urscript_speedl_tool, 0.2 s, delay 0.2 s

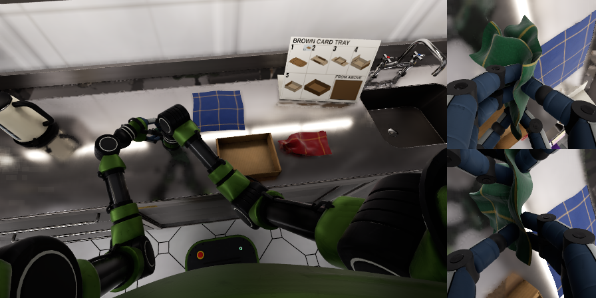R -200 706 453, -16 78 61, 23 -57 79, 0, tips 0 -10 146, 12 6 148, -12 7 148. L -265 706 473, 41 79 45, 23 -57 79, 0, tips 0 7 143, 12 -6 146, -12 -7 146. Base. Camera 847, 0 88 48, 100 0 0

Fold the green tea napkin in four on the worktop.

speedl(in_tool([-0.005, -0.037, 0.009, -0.13, 0.00, -0.04]), a=5) # right
rq_move(255) # right
set_thumb([0.000, 0.000, 0.000]) # right
set_index([0.000, 0.000, 0.000]) # right
set_middle([0.000, 0.000, 0.000]) # right
speedl(in_tool([0.003, -0.041, 0.012, -0.15, 0.01, 0.05]), a=5) # left
rq_move(255) # left
set_thumb([0.000, 0.000, 0.000]) # left
set_index([0.000, 0.000, 0.000]) # left
set_middle([0.000, 0.000, 0.000]) # left
set_base([0.000, 0.000, 0.00])
